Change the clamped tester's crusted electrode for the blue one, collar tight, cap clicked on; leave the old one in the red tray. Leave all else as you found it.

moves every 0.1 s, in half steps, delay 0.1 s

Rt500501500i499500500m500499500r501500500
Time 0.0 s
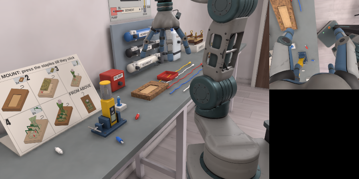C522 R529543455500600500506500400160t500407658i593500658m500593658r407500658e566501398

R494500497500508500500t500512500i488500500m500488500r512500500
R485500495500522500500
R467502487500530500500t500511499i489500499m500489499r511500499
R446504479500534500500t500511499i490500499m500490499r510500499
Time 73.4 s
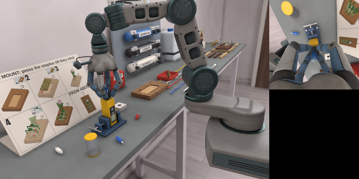C522 R467574431500600500516500599028t500477656i523500656m500524656r476500657e539503436

R497498500500608500500
R497498500501602501500t500507498i488500495m500487495r514500494
R497498500501570501500t500502499i496500498m500496498r505500498
R499498499500532500500t500499500i501500500m500501500r499500500
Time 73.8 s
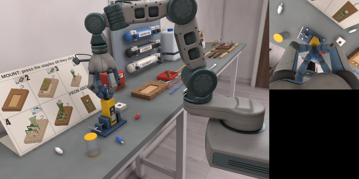C522 R467574431500600500575500566028t500477656i523500656m500524657r476500657e539503433

R499498499500506500500t500497500i503500500m500503500r497500500
R497498500500488500500t500495500i504500500m500504500r495500500
R499498499500450500500
R500500500500412500500t500498500e502504517
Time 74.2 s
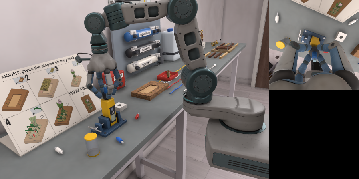C522 R467573431500600500587500550035t500474657i527500657m500528657r473500657e539502433

R501500501500394500500t500499500i502500500m500501500r498500500
R501500501500392500500t500499500i502500500m500501500r498500500
R500500500500390500500t500498500i502500500m500502500
R500500500499390501500
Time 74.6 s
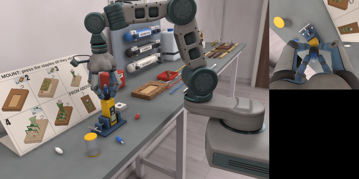C522 R467573431500600500542500591039t500471657i529500657m500529657r470500657e539503436

R500500500497392500500t500498501r499500500
R500500500500392500500t500499501i501500500
R500500500500390500500
R500500500500390500500
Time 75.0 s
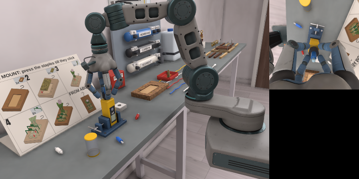C522 R467573431500600500454500589044t500469657i531500657m500531657r469500657e539504438

R500500500500392500500
R500500500500392500500
R500500500500392500500
R499500501500392500500
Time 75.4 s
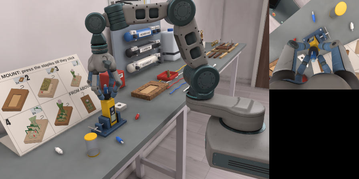C522 R467573431500600500404500528044t500469658i531500657m500531657r469500657e539504439

R500500500500392500500
R500500500500392500500
R500500500500390500500
R500500500500390500500
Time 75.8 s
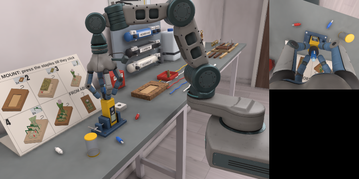C522 R467573431500600500413500451044t500469658i531500657m500531657r469500657e538505441

R500500500500392500500
R500500500500392500500
R500500500500392500500
R501500499500392500500
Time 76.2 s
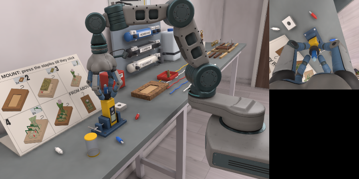C522 R467573431500600500476500403044t500469658i531500657m500531657r469500657e538506442

R500498500500392500500
R500500500501390501500
R501500501500390500500
R500500500500398500500
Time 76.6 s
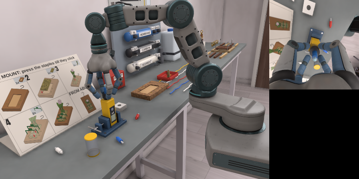C522 R467573431500600500544500410044t500469658i531500657m500531657r469500657e538507443

R500500500500434500500
R500500500500474500500e501506507
R500500500500494500500
R501500501
